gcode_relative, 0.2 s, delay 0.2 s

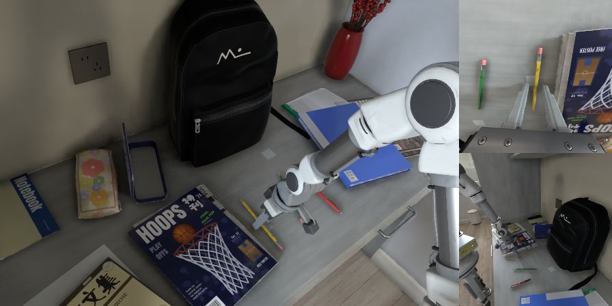R 394 235 768, 19 17 -97, -68 74 0, 28. Camera -151 357 1544, 70 -1 -71, 12 -98 13

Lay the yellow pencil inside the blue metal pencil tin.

G91 G1 X-0.2 Y0.3 Z-0.6
